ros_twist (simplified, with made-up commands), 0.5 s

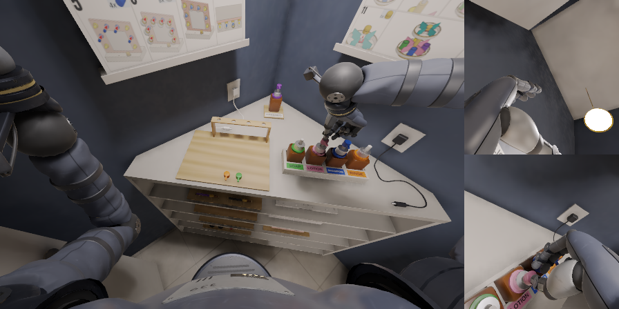R 471 -327 1038, 0 0 -100, 30 -95 0, 7, tips 15 36 124, 24 57 126, 6 58 125, -10 40 66, -21 39 60. L 344 219 1435, 32 -63 70, 20 -68 -71, 96, tips 15 12 123, 21 -106 124, 4 -106 125, -13 -107 122, -28 -104 102. Camera 126 -4 1394, 62 -3 -78, -4 -100 0

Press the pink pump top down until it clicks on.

right_twist: {linear: {x: 0.000, y: 0.000, z: 0.000}, angular: {x: 0.00, y: 0.00, z: 0.00}}
right_gripper: {position: 0.000}
right_thumb: {thumb_x: 0.000, thumb_y: 0.006, thumb_z: 0.000}
right_index: {index_x: -0.001, index_y: -0.011, index_z: -0.001}
right_middle: {middle_x: 0.000, middle_y: -0.008, middle_z: 0.000}
right_ring: {ring_x: 0.000, ring_y: 0.000, ring_z: 0.000}
right_little: {little_x: 0.000, little_y: 0.000, little_z: 0.000}
left_twist: {linear: {x: 0.000, y: 0.000, z: 0.000}, angular: {x: 0.00, y: 0.00, z: 0.00}}
left_gripper: {position: 0.096}
left_thumb: {thumb_x: 0.000, thumb_y: 0.000, thumb_z: 0.000}
left_index: {index_x: 0.000, index_y: 0.000, index_z: 0.000}
left_middle: {middle_x: 0.000, middle_y: 0.000, middle_z: 0.000}
left_ring: {ring_x: 0.000, ring_y: 0.000, ring_z: 0.000}
left_little: {little_x: 0.000, little_y: 0.000, little_z: 0.000}
